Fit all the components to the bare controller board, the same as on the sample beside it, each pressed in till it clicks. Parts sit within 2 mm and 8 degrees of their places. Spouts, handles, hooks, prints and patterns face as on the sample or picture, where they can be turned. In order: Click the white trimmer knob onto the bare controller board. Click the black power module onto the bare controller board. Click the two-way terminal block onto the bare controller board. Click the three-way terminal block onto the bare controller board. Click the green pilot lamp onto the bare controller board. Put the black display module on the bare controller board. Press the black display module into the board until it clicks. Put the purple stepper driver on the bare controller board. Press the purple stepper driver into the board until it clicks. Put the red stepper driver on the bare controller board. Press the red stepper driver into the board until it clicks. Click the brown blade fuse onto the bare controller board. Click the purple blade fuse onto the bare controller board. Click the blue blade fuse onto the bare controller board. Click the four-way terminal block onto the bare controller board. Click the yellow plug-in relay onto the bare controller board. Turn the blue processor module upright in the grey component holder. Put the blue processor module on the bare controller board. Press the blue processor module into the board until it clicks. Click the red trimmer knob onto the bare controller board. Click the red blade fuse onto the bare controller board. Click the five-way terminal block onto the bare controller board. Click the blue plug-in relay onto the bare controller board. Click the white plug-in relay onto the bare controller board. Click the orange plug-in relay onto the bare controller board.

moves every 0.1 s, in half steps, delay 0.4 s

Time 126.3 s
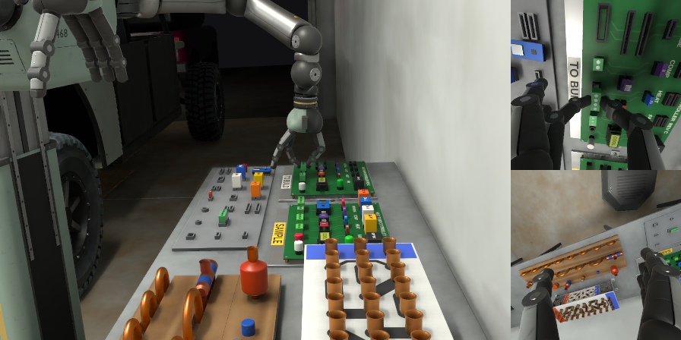C515 R436515448500600500537500593126t500425645i523574647m500574647r477574647e364437433 L527595612494600503599506488007t500513644i523422646m500488646r477423645e490487660

L496502500498502499500
L496504500
L496506500
L497508501
L497510501
L498508499
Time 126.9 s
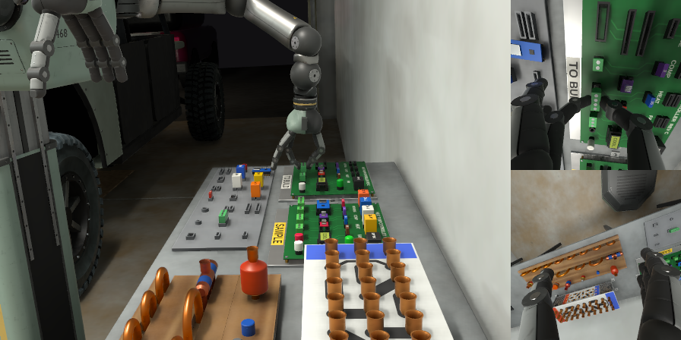C515 R436515448500600500537500593126t500425645i523574647m500574647r477574647e364437433 L527595612495600502599505488007t500513644i523422646m500488646r477423645e490487661

hold
hold
L498514499
L498526499
L497528501
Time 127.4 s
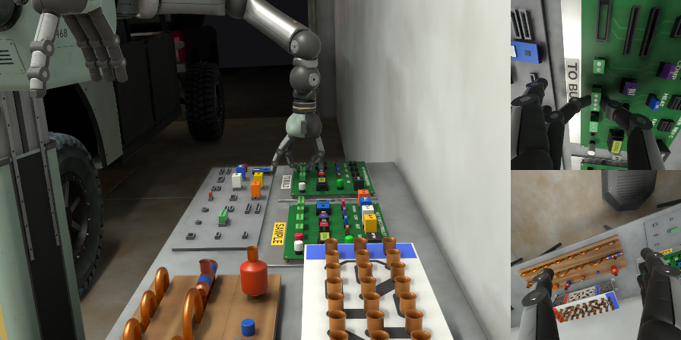C515 R436515448500600500537500593126t500425645i523574647m500574647r477574647e364437433 L527598612495600502599505488007t500513644i523422646m500488646r477423645e490488660

L496532500
L496532500499500502500
L496526500
L496508500
L493488501
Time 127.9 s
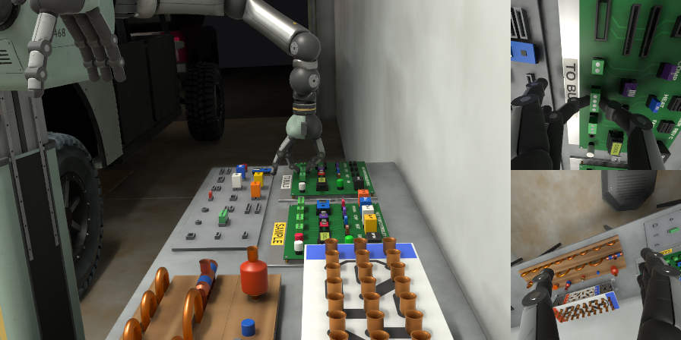C515 R435515448500600500537500593126t500425645i523574647m500574647r477574647e364437433 L527599612496600502599504488007t500511642i523422646m500487645r477423645e490489660

L496488500
L496490498
hold
hold
L498496499t500484492m500525487
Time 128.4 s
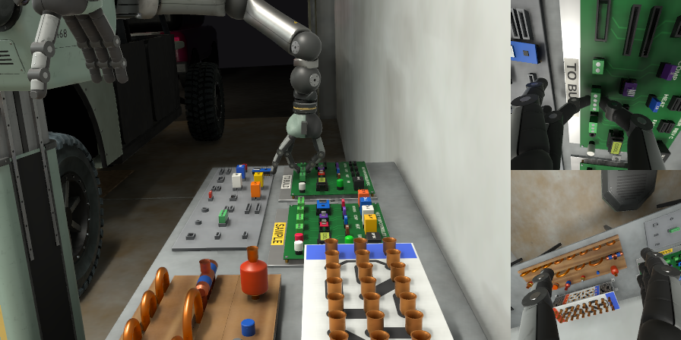C515 R437515448500600500538500593126t500425645i523574647m500574647r477574647e364437433 L527598612495600502599506488007t500513643i523422646m500488646r477423645e490489660

L498498499t500494498m500509497
L498498499t500500499m500499500
L496496498t500501500
L494478498m500500499
L485458494t500500499m500500499
L452452480501500498500t500502500i500497498m500496500r500497499e491476516
L419458465500500494500t500508501i500487493m500492501r500488494
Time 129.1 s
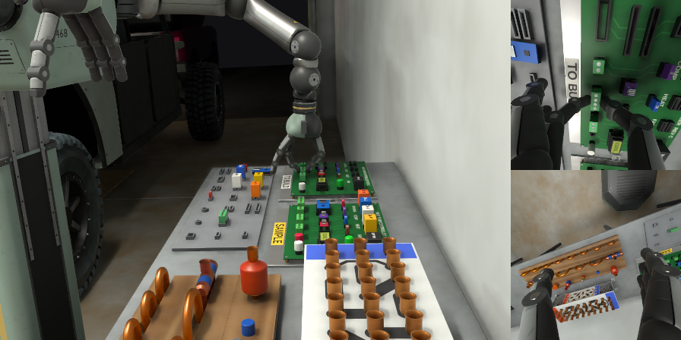C515 R436515448500600500537500593126t500425645i523574647m500574647r477574647e364437433 L527598612495600501599505488010t500514644i523422646m500487647r477423645e490489661

L407476458500498494500t500512501i500481489m500489501r500482490
L406492455500498496500t500511501i500482488m500490500r500484490
L418502462501500498500i500490493m500493500r500487491
L439506471501500498500t500504500r500492494
L462510482499500497500i500496497r500495496
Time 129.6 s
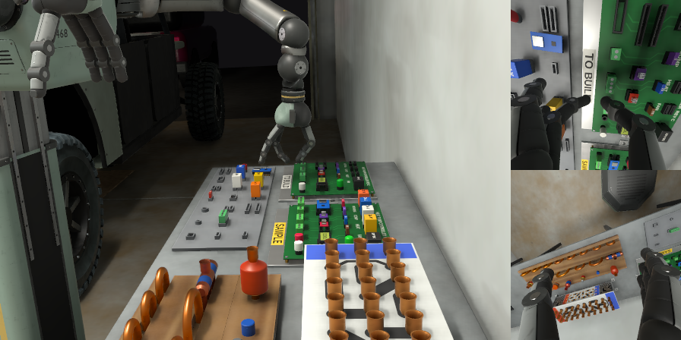C515 R436515448500600500537500593126t500425645i523574647m500574647r477574647e364437433 L517589608497600501599503488016t500517644i523418643m500483646r477419643e488485665

L477512493i500496496r500498498
L488508497t500501500
Li500496497r500499499
Lr500497497
hold
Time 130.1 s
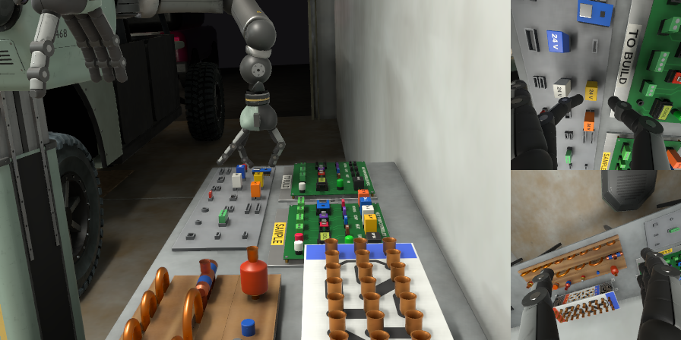C515 R436515448500600500537500593126t500425645i523574647m500574647r477574647e364437433 L499589599501600501599499489037t500528645i523401632m500473647r477399630e488487664

Li500499499r500497497
hold
L499500502
hold
L499500502
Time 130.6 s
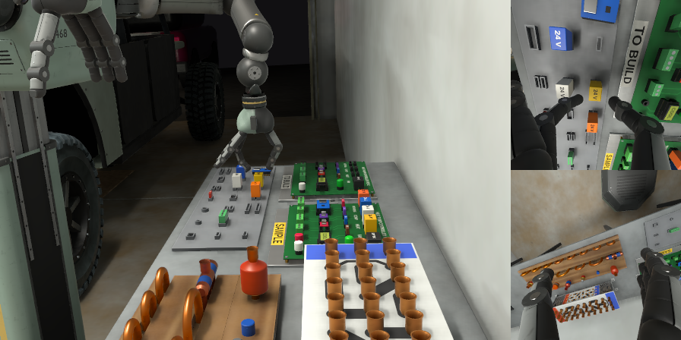C515 R436515448500600500537500593126t500425645i523574647m500574647r477574647e364437433 L497591598501600501599499488038t500529645i523398629m500473647r477399631e488488664

L499498502
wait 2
L497510501t500497500m500503500r500498498
L495520502500502500500t500495500m500505500
L495524502500504500500m500505500
L497522501t500495500m500505500
L497516501t500495500m500505500
L499508502t500495500m500505500
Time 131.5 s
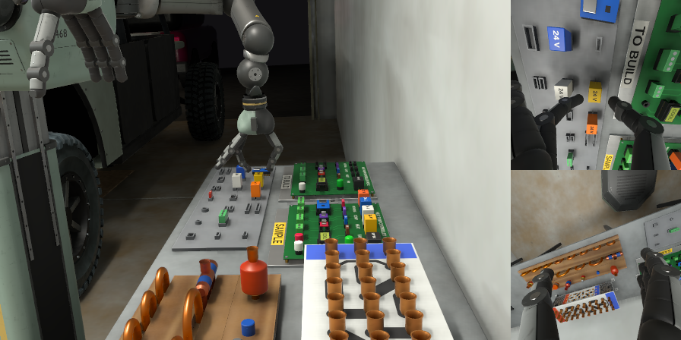C515 R436515448500600500537500593126t500425645i523574647m500574647r477574647e364437433 L497592599501600501599499488035t500528645i523398629m500474647r477400631e488488664

L499502502t500495500m500505500
Lt500495500m500505500
Lt500499500m500501500
Lt500492497i500503502m500514495r500499499
L500496500t500484493i500506505m500526487r500502501
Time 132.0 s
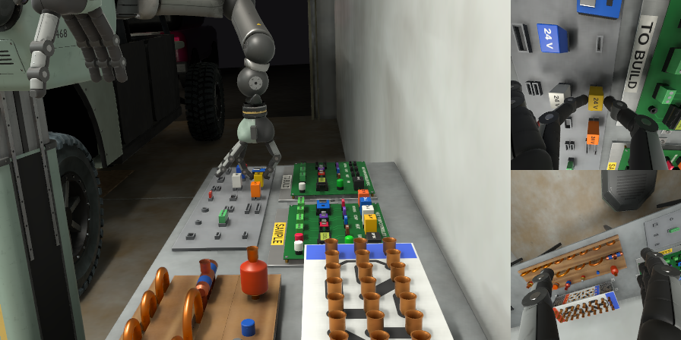C515 R436515448500600500537500593126t500425645i523574647m500574647r477574647e364437433 L497597599501600501599499487021t500521645i523398629m500482647r477400632e489490663

L500480500t500478489i500506505m500533481r500505504e503484497
L506460500i500506505r500506504
L532448500t500478490i500506505m500532483r500504503
L563448500i500507505r500502502
L594466497501500503500i500507504m500533482
L614484497i500506504
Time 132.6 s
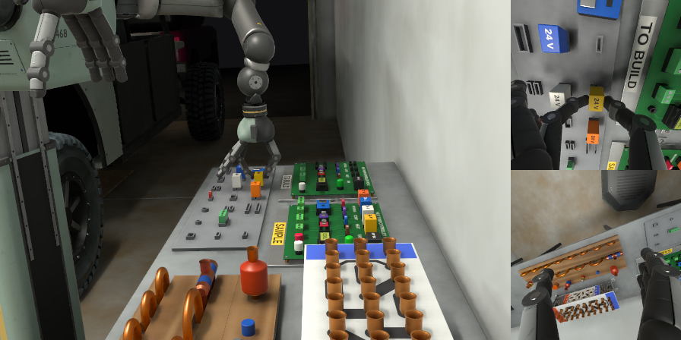C515 R436515448500600500537500593126t500425645i523574647m500574647r477574647e364437433 L497595599501600501599499487016t500518644i523402633m500485646r477405636e489489663

L621496495501498503500i500507504r500501500
L618498496i500507504r500502501e534494438
L616498498500500500500i500504502r500504502
L614496497500500500500i500503501r500505503
L605500498i500503501r500505503
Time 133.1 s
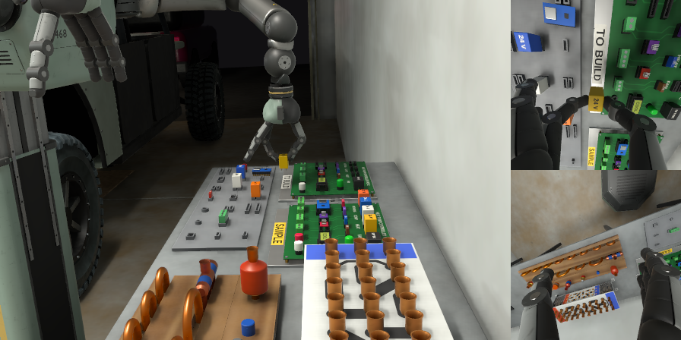C515 R436515448500600500537500593126t500425645i523574647m500574647r477574647e364437433 L517585598500600501599500487015t500518644i523412640m500484646r477411640e491484659

L590506498500498500500
L566516501i500503501r500502501
L547524502
L525524502501500498500
L507520503
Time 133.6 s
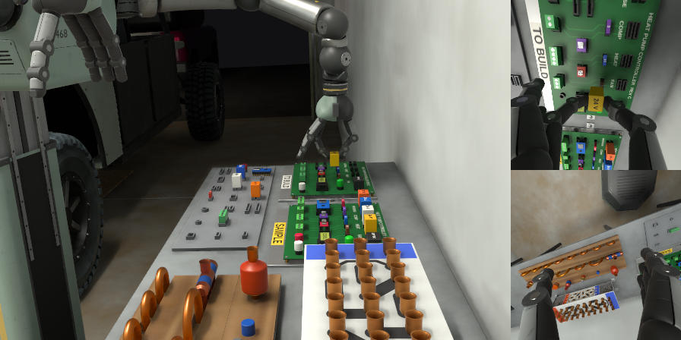C515 R436515448500600500537500593126t500425645i523574647m500574647r477574647e364437433 L548585596498600502599503487015t500518644i523419644m500484646r477416643e499484640

L499510502r500501500
hold
Lr500502501
Lr500503501
hold
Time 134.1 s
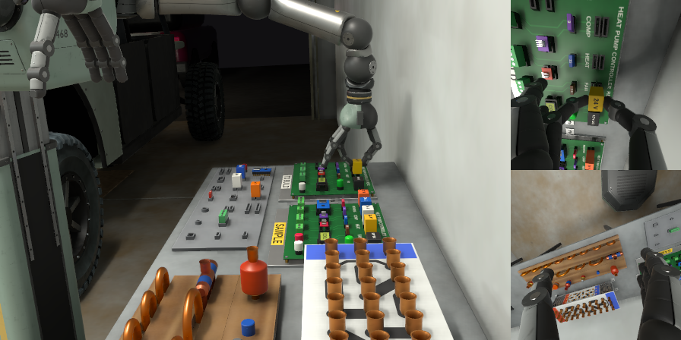C515 R436515448500600500537500593126t500425645i523574647m500574647r477574647e364438433 L560591596497600502599503488015t500518644i523422645m500484646r477418644e501489626

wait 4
Li500489494r500488494
Li500487493r500487493
Li500487492r500487492
Li500487492r500488491
Li500489492r500488491
Li500490492r500491493
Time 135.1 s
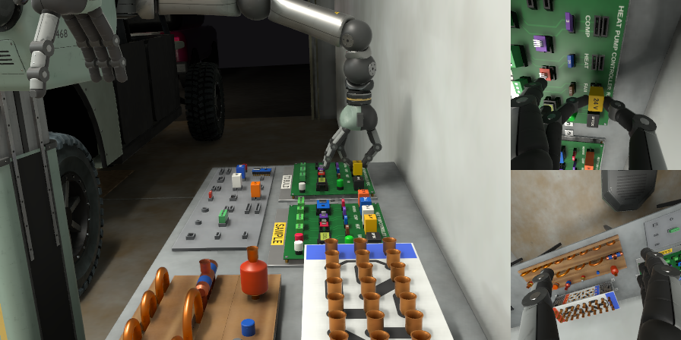C515 R436515448500600500537500593126t500425645i523574647m500574647r477574647e364438433 L560591596498600502599503488015t500518644i523420644m500484646r477420644e501490626

Lr500494495
Lr500496497
hold
hold
L495500502499500502500
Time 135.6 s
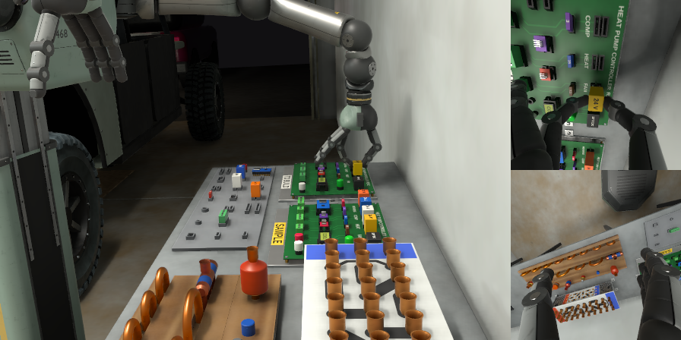C515 R436515448500600500537500593126t500425645i523574647m500574647r477574647e364438433 L560591596498600502599503488015t500518644i523401632m500484646r477400631e501490626

L492502503
L493506501
L496506500
L497508501
L497508501
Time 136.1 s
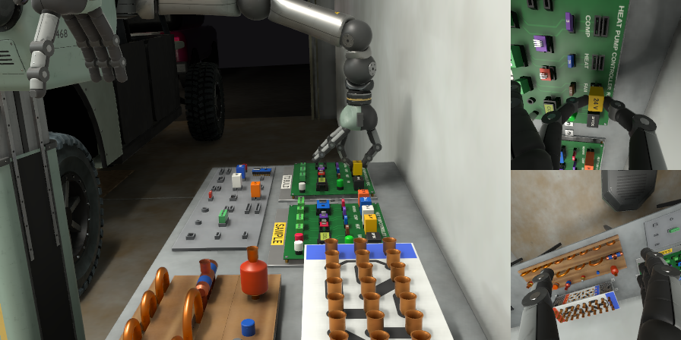C515 R436515448500600500537500593126t500425645i523574647m500574647r477574647e364438433 L560592596497600502599503488015t500518644i523397629m500484646r477396628e501490626

L497506501
hold
hold
L497514503
L497526503
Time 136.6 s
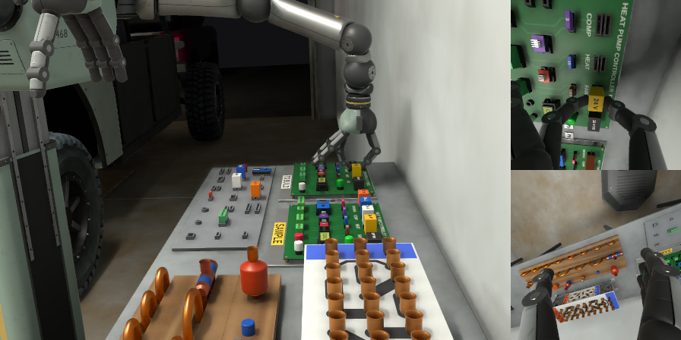C515 R436515448500600500537500593126t500425645i523574647m500574647r477574647e364438433 L559594596497600502599503488015t500518644i523397629m500485646r477396628e501491626

L495530502
L495532502
L494532504
L494528504
L492508503
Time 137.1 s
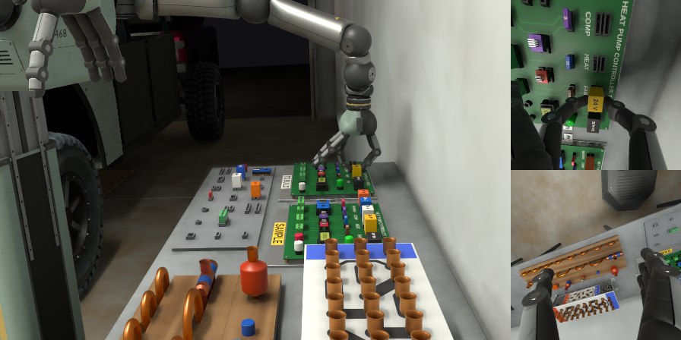C515 R436515448500600500537500593126t500425645i523574647m500574647r477574647e364437433 L559595596497600502599503488015t500517644i523397629m500484646r477396628e501492625

L492490503
L495488502
hold
L495490502
hold
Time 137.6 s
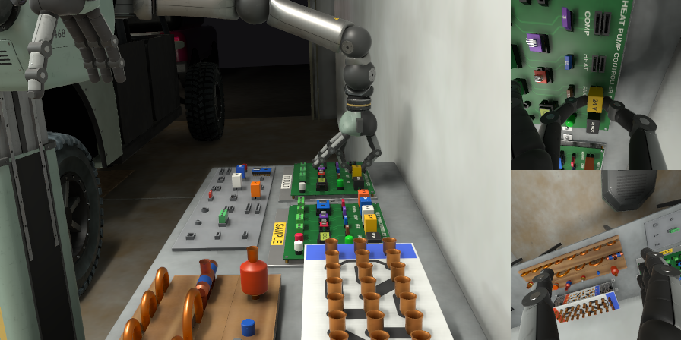C515 R436515447500600500537500593126t500425645i523574647m500574647r477574647e364437433 L559595596497600502599503488015t500517643i523397629m500484645r477396628e501492624

Lt500483493m500526487r500499499
L497496501t500494498m500509497r500500499
L497498501t500500499m500499500r500501500
Lt500501500
L495496502m500500499r500498498
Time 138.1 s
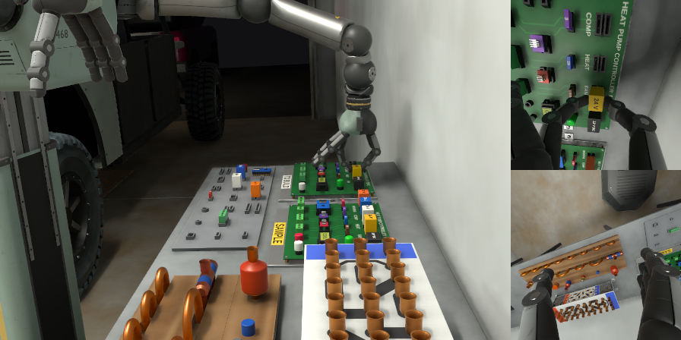C515 R436515448500600500538500593126t500425645i523574647m500574647r477574647e364438433 L559594596497600502599503488015t500518644i523397629m500485646r477396628e501491626

L497478503t500500499m500500499
L491460505500496500500t500502500m500497500
L465450516500480500500t500506499m500492500
L436454534503460499500t500510500m500489500r500497498e480466591
L413468549503442497500t500510500m500489500e471470609
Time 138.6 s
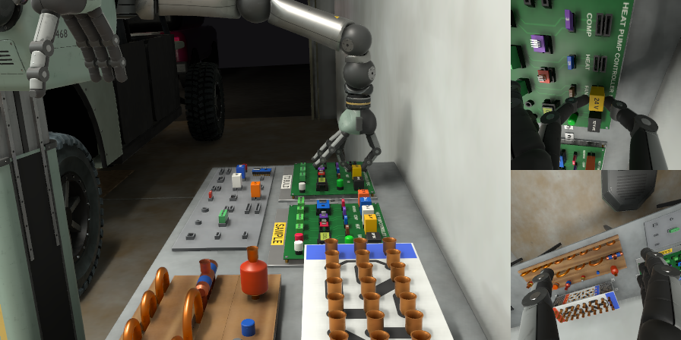C515 R436515448500600500537500593126t500425645i523574647m500574647r477574647e364438433 L559594596497600502599504488020t500521645i523397629m500483646r477400632e501491626

L397488555501432498500t500507501e456486614
L393498556501428498500i500500501r500499499e450500605
L391504555500428500500e445506596
L391500555501426498500
L391498555501428498500t500501500
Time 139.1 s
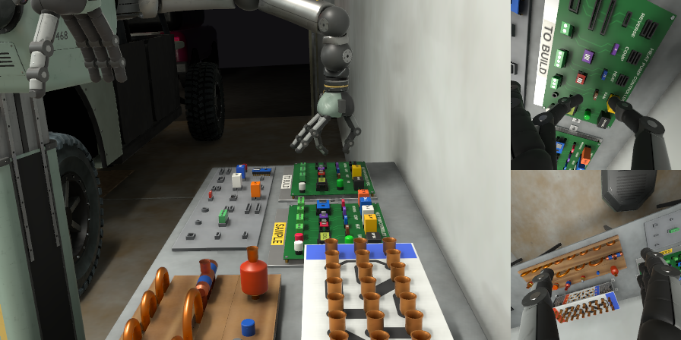C515 R436515448500600500537500593126t500425645i523574647m500574647r477574647e364438434 L545583604498600502598501522040t500529644i523397629m500471646r477398629e497483646

L390498557500428500500i500499499
L393502556500428500500
L407514548500436500500
L423526540500448500500
L450540527500466500500
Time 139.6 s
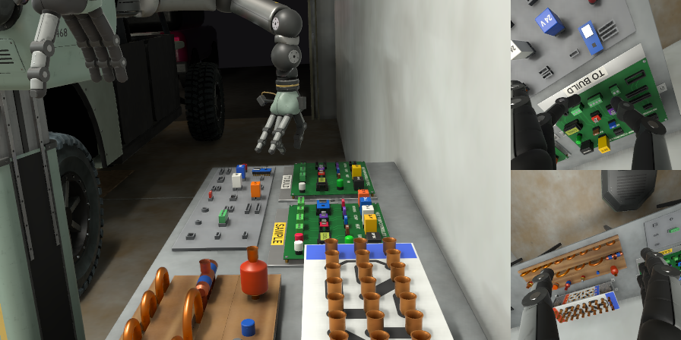C515 R436515448500600500537500593126t500425645i523574647m500574647r477574647e364437433 L516584620500600501562499578045t500532645i523399631m500469646r477397629e481484674

L473548513500482500500
L490540503
L496528500500498500500
L500512500
hold
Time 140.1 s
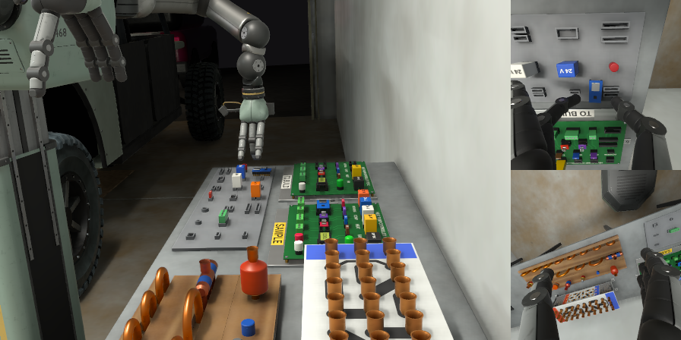C515 R436515448500600500537500593126t500425645i523574647m500574647r477574647e364437433 L496591631501600501520499598045t500532645i523399631m500469646r477397629e465486688

hold
hold
hold
hold
L498498499
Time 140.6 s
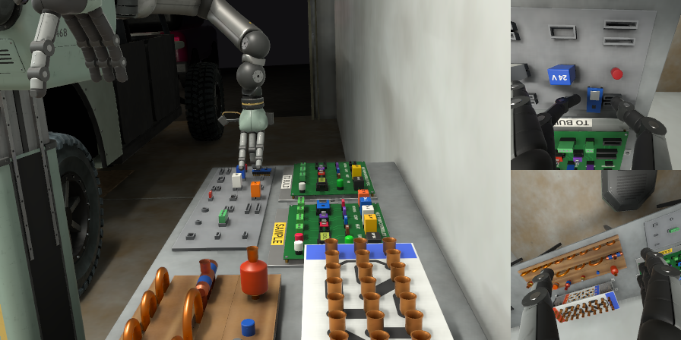C515 R436515448500600500537500593126t500425645i523574647m500574647r477574647e364437433 L496596631501600501518499598045t500532645i523399631m500469646r477397629e466488687

L499498497
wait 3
L495508502t500496500m500503500
L493516501t500495500m500504500
L496520500t500495500m500504500
L496518500t500495500m500504500
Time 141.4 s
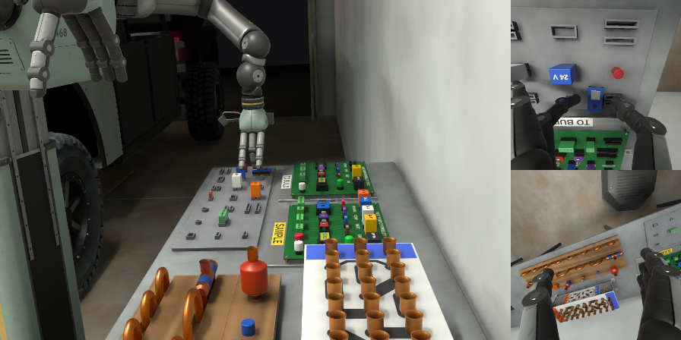C515 R436515448500600500537500593126t500425645i523574647m500574647r477574647e364437433 L496596631501600501518499598045t500532645i523399631m500469646r477397629e466488687

L497512501t500495500m500504500
L498506499t500495500m500504500
L498502499t500495500m500504500
Lt500495500m500504500
Lt500495500m500504500
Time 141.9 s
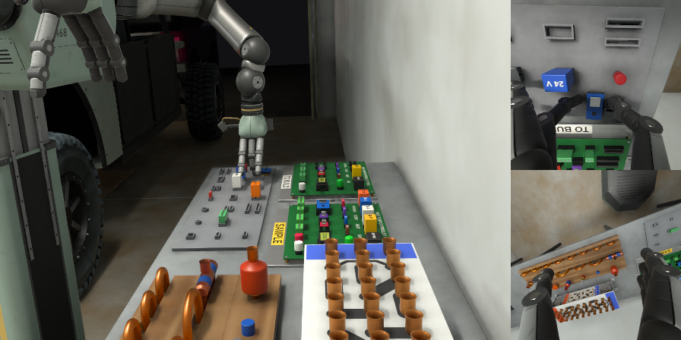C515 R436515448500600500537500593126t500425645i523574647m500574647r477574647e364437433 L495601631501600501518499598035t500527645i523399631m500474646r477397629e467489686

Lt500495500m500504500
L497496501t500498499i500499499m500504499r500501501
L497476501t500493497i500501501m500511496r500505504
L504454502500506500500t500489495i500504504m500518493r500506505
L532438507500530500500t500488495i500507506m500519493r500506505
L563436511500560500500t500488496i500507506m500519493r500506505
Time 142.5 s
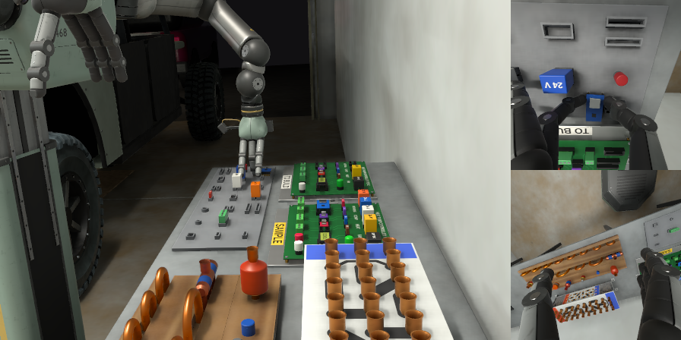C515 R436515448500600500537500593126t500425645i523574647m500574647r477574647e364437433 L495601631501600501518499598024t500520645i523399631m500479647r477397629e467489686

L589456515500582500500i500506505r500506505
L603482518502596501500i500505504r500507505
L606496520502600501500r500507504e553494459
L607498518500602500500i500503502r500506504e553492455
L597500516501596498500t500492498m500508498r500507504e547494454
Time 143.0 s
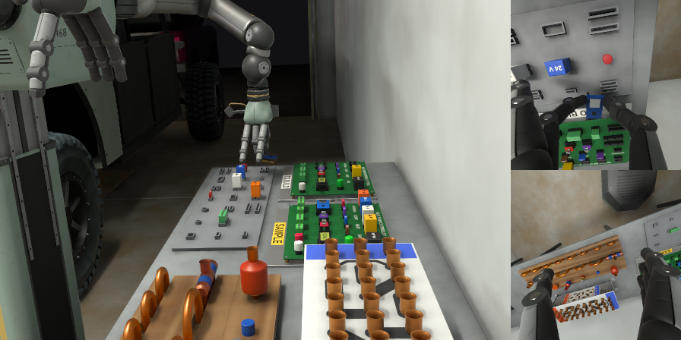C515 R436515448500600500537500593126t500425645i523574647m500574647r477574647e364437433 L502590632501600501540499592021t500519644i523405636m500480646r477404634e466486687

L585508515501586498500t500493498m500506499r500507504
L565522511501566498500t500504503i500485488m500492506r500484488
L546534508501548498500t500501503m500495505
L524532505501526498500m500497504
L506524502t500498501m500502501
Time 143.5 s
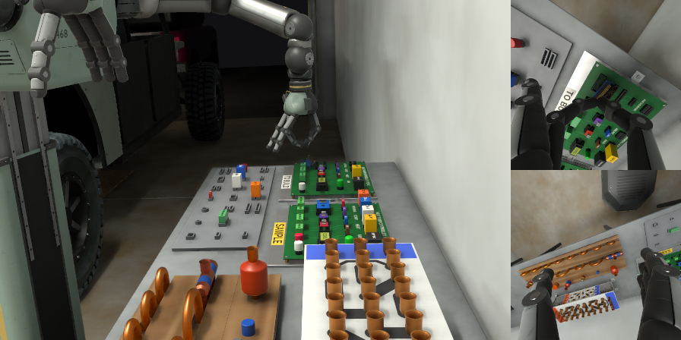C515 R436515448500600500537500593126t500425645i523574647m500574647r477574647e364437433 L531588636500600501597500525000t500510642i523412641m500496641r477413641e478485677

L497514501t500496500m500504500
Lt500496500m500505500
Lt500497499i500497497m500505498
L498498499500500500500t500492496i500499499m500512494r500505504
L498496499t500490495i500501501m500515492r500506505
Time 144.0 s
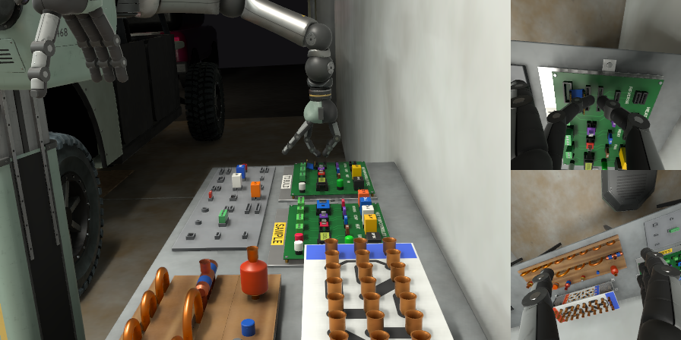C515 R436515448500600500537500593126t500425645i523574647m500574647r477574647e364437433 L542595638500600502599500488001t500511645i523401633m500491647r477398630e485488669

L498486499500502500500t500500499i500499499m500504497r500504503
L498478499500506500500t500517501i500496496m500483501r500498499
L494480498501518503500t500530501m500471501r500495496
L493486495501536507500m500469501
L492490493500550511500t500520500i500493494m500480500
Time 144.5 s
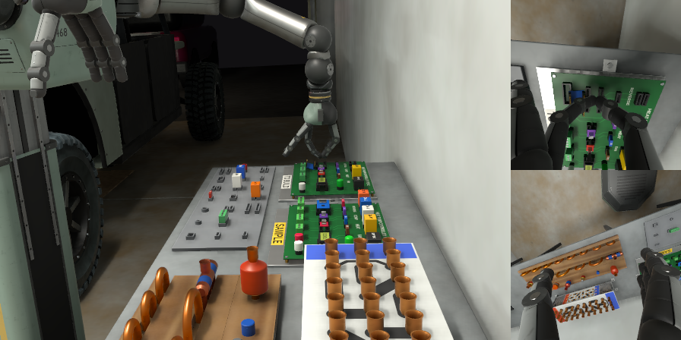C515 R436515448500600500537500593126t500425645i523574647m500574647r477574647e364437433 L542595638500600502599500488000t500507644i523402634m500495646r477402633e485488669

L493494491500558511500r500499499
L492496493497564512500i500496496e521486470
L490496492497564512500e524486469
L490496492495566511500
L490498492495564513500
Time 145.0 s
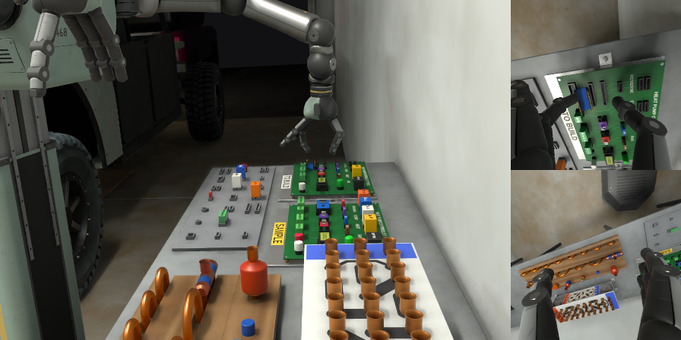C515 R436515448500600500537500593126t500425645i523574647m500574647r477574647e364437433 L541591637495600503591505459054t500536646i523400632m500464647r477398630e486486667

L490498492492562514500
L490498492492562514500
L492498493493556512500
L492498493492550510500
L493500495492542510500
